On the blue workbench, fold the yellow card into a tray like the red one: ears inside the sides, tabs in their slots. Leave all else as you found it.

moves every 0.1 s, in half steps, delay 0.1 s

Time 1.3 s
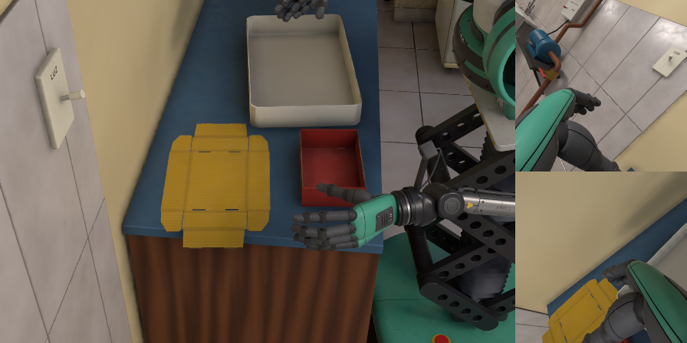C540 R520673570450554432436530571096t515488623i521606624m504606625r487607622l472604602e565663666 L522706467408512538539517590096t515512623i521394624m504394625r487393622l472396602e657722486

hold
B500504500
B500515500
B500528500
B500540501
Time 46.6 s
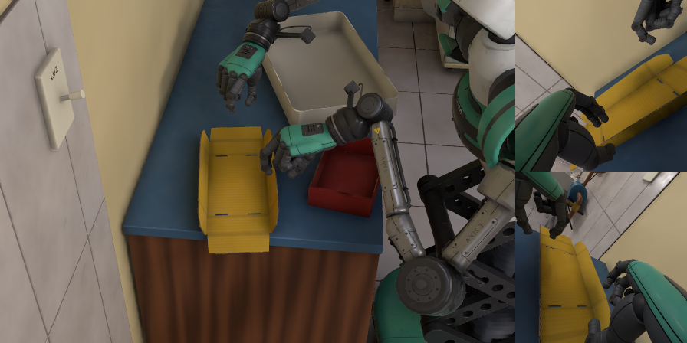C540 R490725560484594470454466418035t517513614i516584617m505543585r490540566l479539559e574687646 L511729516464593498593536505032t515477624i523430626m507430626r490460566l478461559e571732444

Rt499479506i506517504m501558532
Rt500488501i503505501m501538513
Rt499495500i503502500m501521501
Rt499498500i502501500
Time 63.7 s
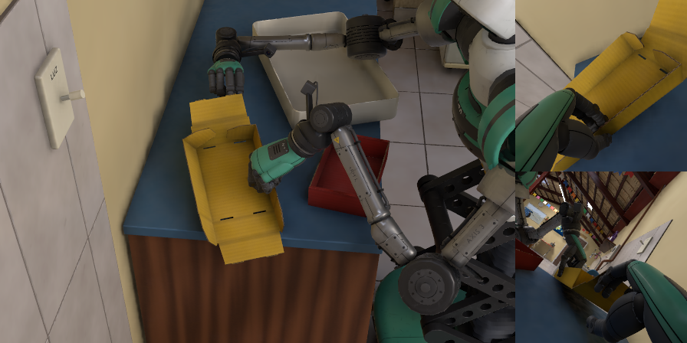C540 R487731567504561421503421439036t515521624i524572625m506572625r490540566l479539559e563718623 L504738514498598518599500516000t516462624i524449625m505451624r490458556l478458551e572734448

R504514482511500501500 L499534508481500495500
R508514471510500500500 L499532508481500495500
R509514463507500499500m500501501 L501528507482500496500
R507508464506496501500 L499526506489500496500
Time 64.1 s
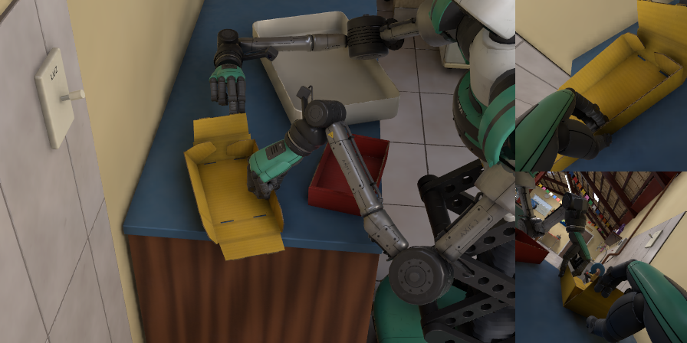C540 R489734563504567426503426433036t515521624i524572625m507572625r490540566l479539559e564718623 L504743515500600503599499517000t515462624i524450624m505451624r490458556l478458551e569733452

R502500470506490501500
R497490474506488501500
R499490476504488499500
R499494483 L501520502499502498500
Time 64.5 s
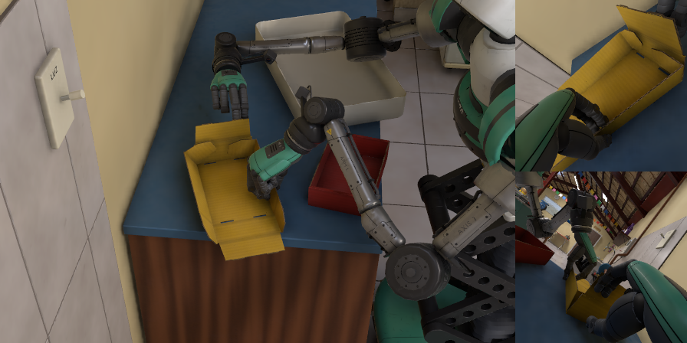C540 R490733557508570429508429430036t515521624i524572625m507572625r490540566l479539559e562718621 L504743515501600500599499517000t515462624i523450624m505452623r490458556l478458551e567732453

hold
hold
L501520502500500497500
Ri500501501
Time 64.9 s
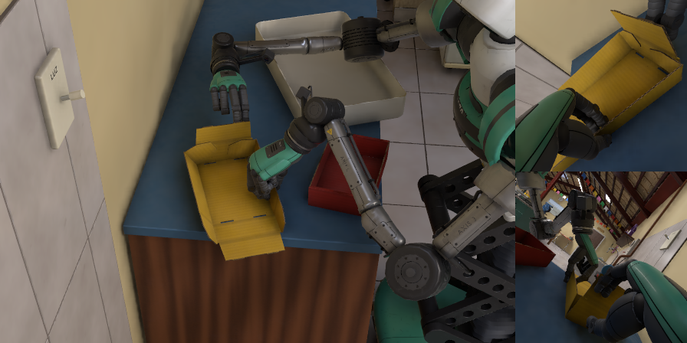C540 R490733555510570430509429430036t515521624i524572625m507572626r490540566l479539559e560718619 L504743515500600500599500516000t515462624i523450624m505452623r490458556l478458551e567732453

R497494500506500501500t500501500i500500501m500499500
R495478497517498502500
R493462491529498505500i500499500
R491458489535498506500t500501500m500499500
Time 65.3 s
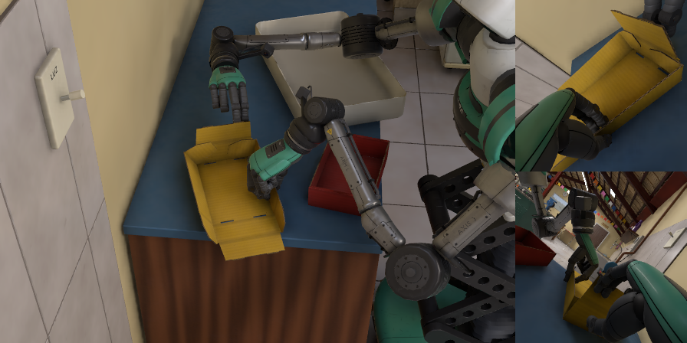C540 R490730555510576436511435425035t515522624i524572626m507571625r490540566l479539559e559716620 L504743515501600500599499516000t515462624i523450624m505452623r490458556l478458551e567732453

R491456489535498506500t500501500
R490458487535498506500t500501500i500499500e473450501
R491462482535498506500t500501500m500499500e472448494
R491468466535498506500
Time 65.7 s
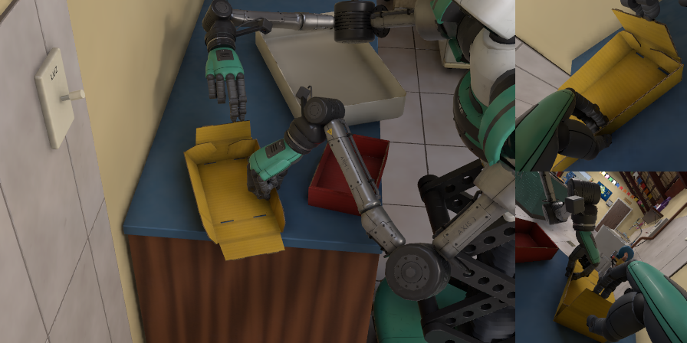C540 R488722553507590458514457411033t515523624i523570626m507571625r490540566l479539559e555707621 L504743515501600500599499516000t515462624i523450624m505452623r490458556l478458551e567732453

R490476449534498504500
R490494436534500504500
R489512432531500504500t500501500
R492538435525500506500
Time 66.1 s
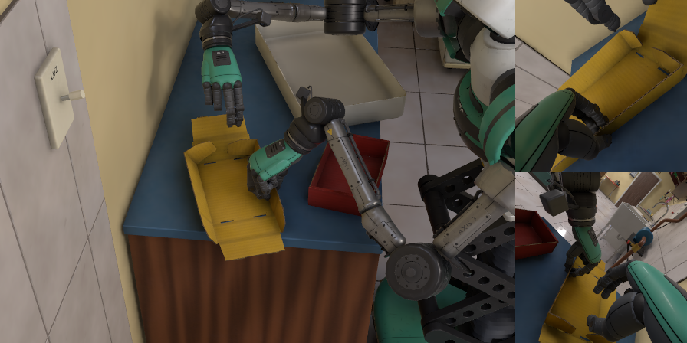C540 R487718543504598482516481403032t515523624i523570626m507570625r490540566l479539559e548698614 L504743515501600500599499516000t515462624i523450624m505452623r490458556l478458551e567732453

R494560444519500505500
R495578458514500502500
R495584471508500501500e498522478 L501518502t501485495i499505498m500505498
R496584485e504526492 L501512502t500496499i500501500m500501500
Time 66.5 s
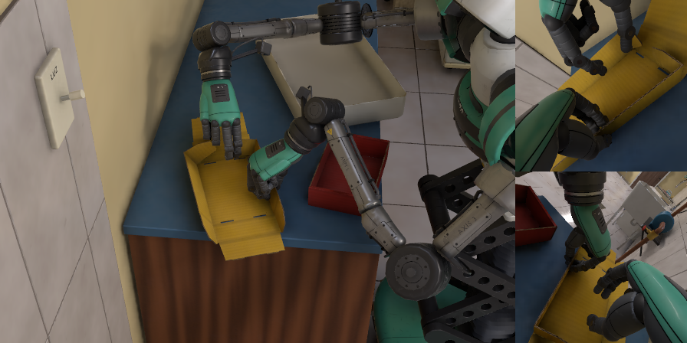C540 R486732533502600495517495402031t515524625i523570626m507570625r490540566l479539559e544699605 L504743515501600500599499516000t515462624i523450624m505452623r490458556l478458551e567732453

R496576495e508528497 L501504502t500501500i500499500m500499500
R498564501e509524498 L501492502499498498500t500501500i500498500m500498500
R500546500 L503474500500496500500t500499500i500500499m500500499
R503534500 L503456498501494502500t500499500m500500499
